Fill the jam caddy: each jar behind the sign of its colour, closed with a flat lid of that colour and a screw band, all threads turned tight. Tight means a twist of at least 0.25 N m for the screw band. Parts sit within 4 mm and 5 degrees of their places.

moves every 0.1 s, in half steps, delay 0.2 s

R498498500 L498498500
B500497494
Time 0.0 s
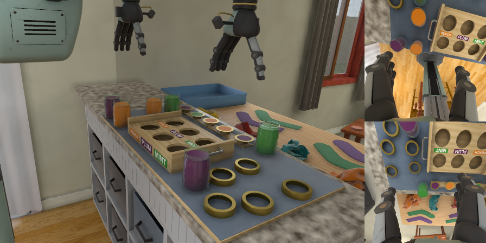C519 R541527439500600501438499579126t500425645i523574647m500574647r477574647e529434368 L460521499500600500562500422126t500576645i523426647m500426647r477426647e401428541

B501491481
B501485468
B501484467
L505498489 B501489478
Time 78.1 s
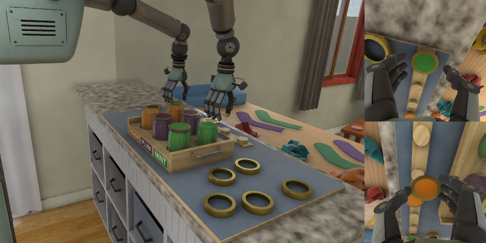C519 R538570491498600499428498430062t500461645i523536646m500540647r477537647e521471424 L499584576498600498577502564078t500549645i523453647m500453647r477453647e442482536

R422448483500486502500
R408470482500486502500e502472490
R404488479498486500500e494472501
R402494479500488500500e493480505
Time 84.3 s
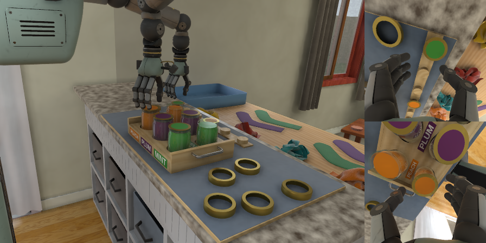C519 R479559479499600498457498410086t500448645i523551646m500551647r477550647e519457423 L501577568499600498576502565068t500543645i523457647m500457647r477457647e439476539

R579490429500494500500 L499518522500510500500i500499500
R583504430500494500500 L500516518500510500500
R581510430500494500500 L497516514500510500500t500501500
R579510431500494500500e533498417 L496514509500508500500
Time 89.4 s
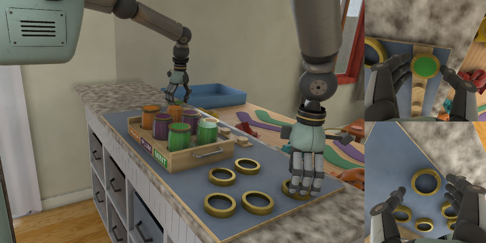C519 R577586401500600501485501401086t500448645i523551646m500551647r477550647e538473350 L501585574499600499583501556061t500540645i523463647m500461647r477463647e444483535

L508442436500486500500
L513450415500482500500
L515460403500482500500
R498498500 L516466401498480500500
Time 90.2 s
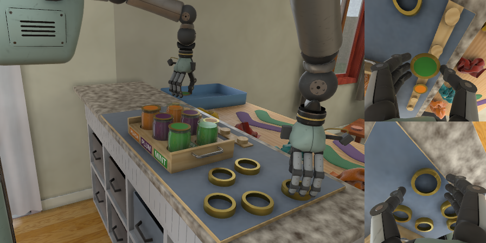C519 R577586401500600501485501401086t500448645i523551646m500551647r477550647e538473350 L508567540500600500567501574061t500540645i523463647m500461647r477463647e438470539

L516468401498480500500e533468470
L515472403498480502500e536482469
L515476403498480502500e539480463
L515484403500480500500e539486462
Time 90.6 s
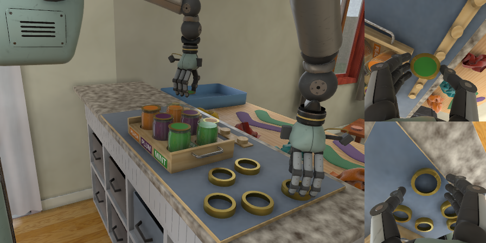C519 R577586401500600501485501401086t500448645i523551646m500551647r477550647e538473350 L512561519499600499556501583061t500540645i523463647m500461647r477463647e444463534

L516490401500480500500e542496458
L514494399498480500500e543494454
L516494399498482500500e547490445
L516496399500482500500e548498441
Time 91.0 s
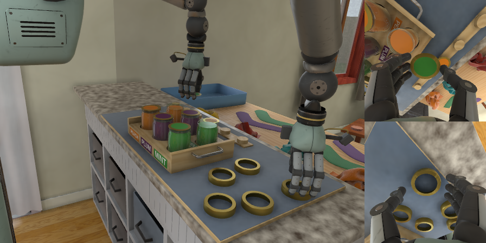C519 R577586401500600501485501401086t500448645i523551646m500551647r477550647e538473350 L516559500499600499544501590061t500540645i523463647m500461647r477463647e450461528

L516496399500480500500
L516496401498480500500
L516496401498480500500e543494427
L515498403500480498500e539490425
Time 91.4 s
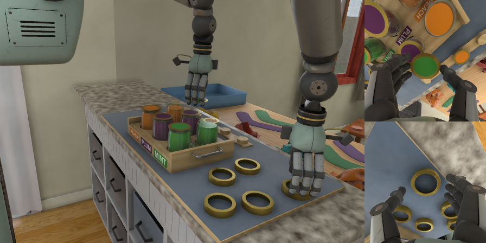C519 R577586401500600501485501401086t500448645i523551646m500551647r477550647e538473350 L521558474499600499529502596061t500540645i523463647m500461647r477463647e462461513

L513500413500482498500
L510504424500482500500
L507508450500484500500
L502508472498488500500
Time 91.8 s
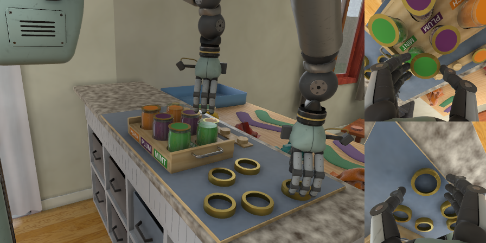C519 R577586401500600501485501401086t500448645i523551646m500551647r477550647e538473350 L524558455500600499515501599061t500540645i523463647m500461647r477463647e469461499

L498504489
hold
L496498501500500498500
hold
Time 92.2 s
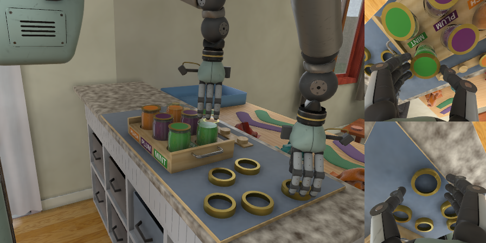C519 R577586401500600501485501401086t500448645i523551646m500551647r477550647e538473351 L525560451500600498509502600061t500540645i523463647m500461647r477463647e470463496

hold
hold
hold
L497498503
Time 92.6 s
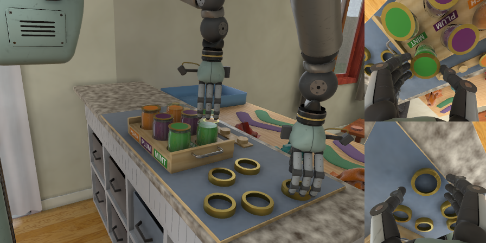C519 R577586401500600501485501401086t500448645i523551646m500551647r477550647e538473351 L525560451500600499509501600061t500540645i523463647m500461647r477463647e470463497

L499498504
L499498504
hold
hold
hold
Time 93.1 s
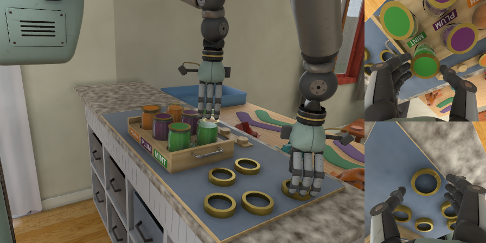C519 R577586401500600501485501401086t500448645i523551646m500551647r477550647e538473351 L525560452500600499509501600061t500540645i523463647m500461647r477463647e470463497

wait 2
L498512500
L498524498
L498528498
L496524499
L496518499
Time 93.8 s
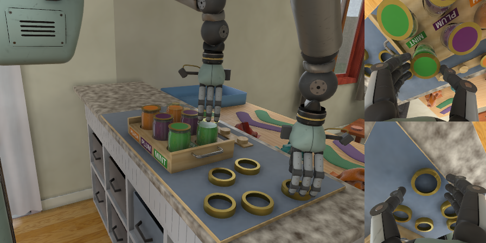C519 R577586401500600501485501401086t500448645i523551646m500551647r477550647e538473351 L526562452500600499509501600061t500540645i523463647m500461647r477463647e471464496

L496510499
hold
hold
L498498502
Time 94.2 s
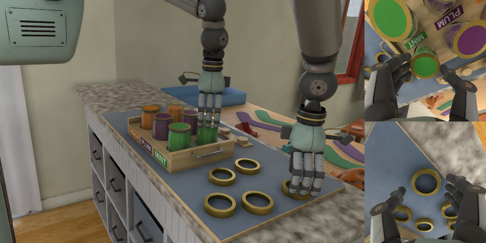C519 R577586401500600501485501401086t500448645i523551646m500551647r477550647e538473351 L526567451500600499509501600061t500540645i523463647m500461647r477463647e471467496

hold
Lm500502500
L496500501t500499500m500501500
L496502501t500501500m500499500
Li500499500r500499500
L498498502t500502500i500498500m500499500r500498500
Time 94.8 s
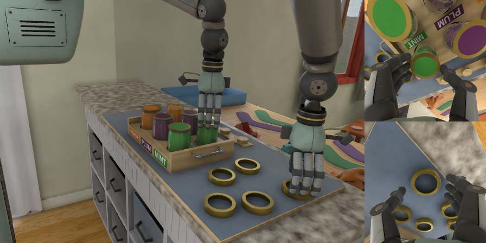C519 R577586401500600501485501401086t500448645i523551646m500551647r477550647e538473351 L526567451500600499509501600062t500540645i523463647m500461647r477463647e471468496

L498486502t500502500m500499500
L497472503500498502500t500504500i500496500m500497500r500496500
L499452516500492502500t500507500i500492500m500493500r500492500
L502438535500484500500t500507500i500492500r500492500e488462518
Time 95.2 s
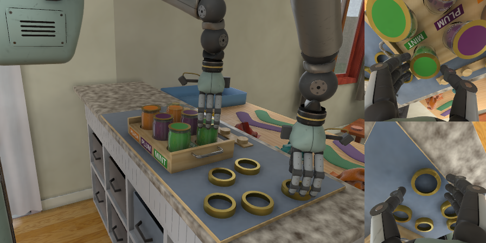C519 R577586401500600501485501401086t500448645i523551646m500551647r477550647e538473351 L526566452500600499509501600064t500542645i523461647m500459647r477461647e471466496

L506448565500474498500e481454529
Re502508502 L509468588500468500500e478466536
L513494601500466500500
L514514603498464500500
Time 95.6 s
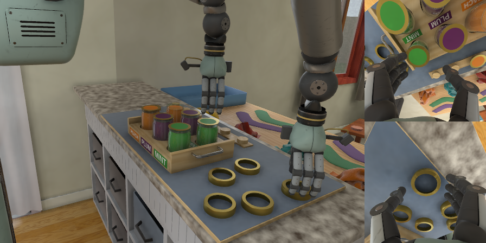C519 R577586401500600501485501401086t500448645i523551646m500551647r477550647e538473351 L527556459501600499497501600077t500548645i523454647m500453647r477454647e468459500

L513528601500464500500
L513536597500466500500
L512548593500466500500
L510558586500464500500
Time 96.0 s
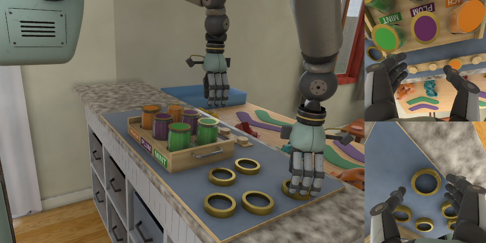C519 R577586401500600501485501401086t500448645i523551646m500551647r477550647e538474350 L531559484501600498468502595078t500549645i523453647m500453647r477453647e464463511

L509566580500464500500
L509568578500466498500
L507562569500466498500
L504554558502466500500
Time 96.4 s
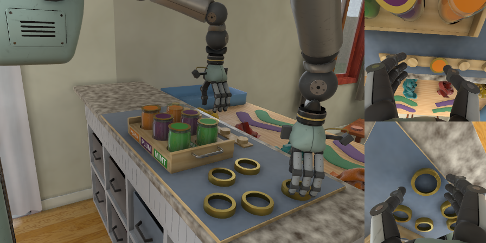C519 R577586401500600501485501401086t500448645i523551646m500551647r477550647e538474350 L534572503501600498444502583078t500549645i523453647m500453647r477453647e464474513

L502538537502472498500
L500522518500480498500
L498510510500488498500
hold
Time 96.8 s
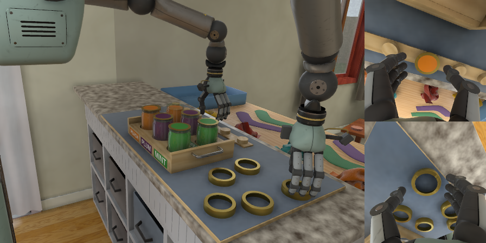C519 R577586401500600501485501401086t500448645i523551646m500551647r477550647e538474350 L536582513501600499428502570078t500549645i523453647m500453647r477453647e465481511

hold
hold
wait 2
L494496499
hold
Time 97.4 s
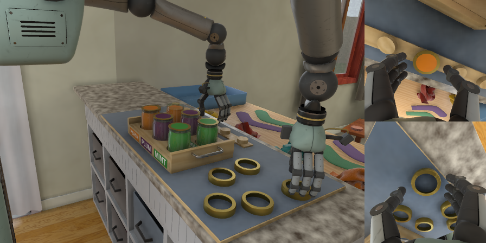C519 R577586401500600501485501401086t500448645i523551646m500551647r477550647e538474350 L536584514502600499425502566078t500549645i523453647m500453647r477453647e465483510

L494498499
hold
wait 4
L494510501t500496500i500504500m500503500r500503500
L493522503t500492500i500507500m500506500r500507500
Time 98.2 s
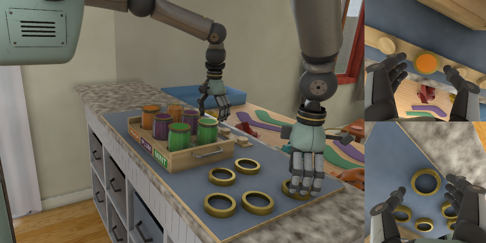C519 R577586401500600501485501401086t500448645i523551646m500551647r477550647e538474350 L536584514502600499425502566078t500549645i523453647m500453647r477453647e464483511

L493522503t500489500i500510500m500509500r500510500
L493512503t500490500i500505500m500510500r500510500
L494504501t500496500i500505500m500505500r500505500
Lt500500499i500501500m500501500r500500499
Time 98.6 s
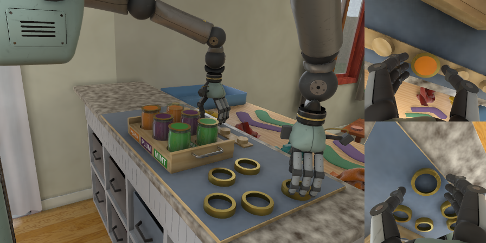C519 R577586401500600501485501401086t500448645i523551646m500551647r477550647e538474350 L535588514502600499425502566064t500541645i523460647m500460647r477460647e465486510

Lt500499499r500499500
Lt500498499i500501500m500502499r500501500
Lr500501500
L496498499t500498500
Lm500503500
L494496499i500501500
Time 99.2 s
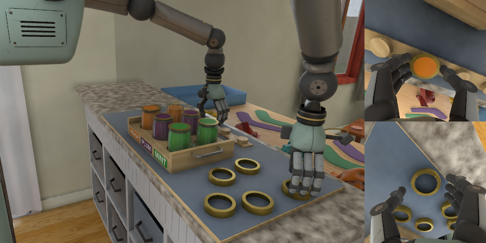C519 R577586401500600501485501401086t500448645i523551646m500551647r477550647e538474350 L535588514502600499425502566062t500540645i523463647m500460646r477464646e465486510

L494486499
L492472498
L479452493500492500500
L465434484500482500500
L452420477500474500500
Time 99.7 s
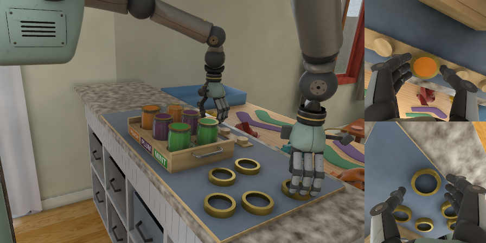C519 R577586401500600501485501401086t500448645i523551646m500551647r477550647e538474350 L535584514502600499424502565062t500540645i523464647m500460647r477464646e463482514

L443416471498470500500e460440553
L438416466498466500500e462428541
L432424463500466502500e465424529
L422446456500464502500e461442530
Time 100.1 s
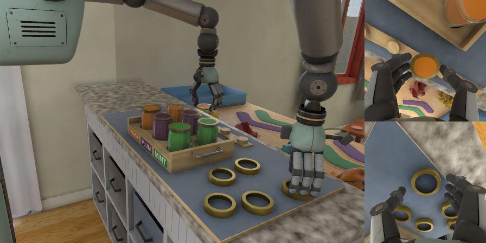C519 R577586401500600501485501401086t500448645i523551646m500551647r477550647e538474350 L526570509503600499414503551062t500540645i523464647m500460647r477464646e455473524

L412474454500464502500e463468529
L415494457498466502500e468480524
L428502464498466502500e478488516
L449508472498472502500
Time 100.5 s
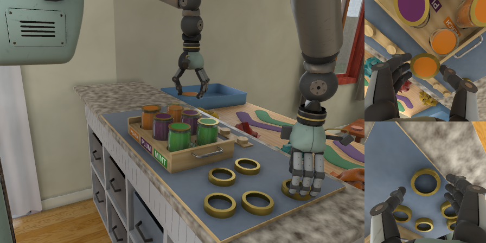C519 R577586401500600501485501401086t500448645i523551646m500551647r477550647e538474350 L508558499503600500403503524062t500540645i523464647m500461647r477464646e444459533

L469508483500480500500
L485506493500488500500
hold
hold
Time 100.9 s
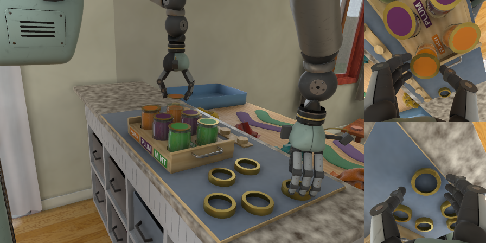C519 R577586401500600501485501401086t500448645i523551646m500551647r477550647e538474350 L499560494503600500400503507062t500540645i523464647m500461647r477464646e442459535

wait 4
L498500502
hold
hold
hold
